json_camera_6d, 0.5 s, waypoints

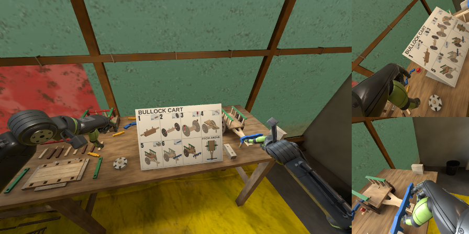R 387 113 636, -32 12 94, 94 -10 33, 38, tips 14 11 124, 15 82 125, 6 45 63, -10 43 56, -22 42 50. L -264 79 497, 2 64 77, -42 70 -58, 41, tips 15 -9 124, 15 -85 126, 6 -43 74, -10 -40 66, -22 -39 60. Base. Camera 580, 0 -81 -58
{"right": {"position": [0.387, 0.113, 0.636], "rotation": [-0.135, -0.988, 0.077, 0.939, -0.103, 0.328], "gripper": 0.038, "thumb": [0.014, 0.011, 0.124], "index": [0.015, 0.082, 0.125], "middle": [0.006, 0.045, 0.063], "ring": [-0.010, 0.043, 0.056], "little": [-0.022, 0.042, 0.050]}, "left": {"position": [-0.264, 0.079, 0.497], "rotation": [0.909, 0.310, -0.280, -0.417, 0.704, -0.575], "gripper": 0.041, "thumb": [0.015, -0.009, 0.124], "index": [0.015, -0.085, 0.126], "middle": [0.006, -0.043, 0.074], "ring": [-0.010, -0.040, 0.066], "little": [-0.022, -0.039, 0.060]}, "base": [0.000, 0.000, 0.000]}

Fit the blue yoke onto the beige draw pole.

{"right": {"position": [0.385, 0.126, 0.646], "rotation": [0.052, -0.997, 0.056, 0.966, 0.065, 0.252], "gripper": 0.023, "thumb": [0.017, 0.040, 0.119], "index": [0.018, 0.053, 0.120], "middle": [0.006, 0.045, 0.063], "ring": [-0.010, 0.043, 0.056], "little": [-0.021, 0.042, 0.051]}, "left": {"position": [-0.264, 0.079, 0.497], "rotation": [0.909, 0.310, -0.280, -0.417, 0.703, -0.576], "gripper": 0.041, "thumb": [0.015, -0.008, 0.124], "index": [0.015, -0.085, 0.126], "middle": [0.006, -0.044, 0.073], "ring": [-0.010, -0.040, 0.066], "little": [-0.022, -0.039, 0.059]}, "base": [0.000, 0.000, 0.000]}
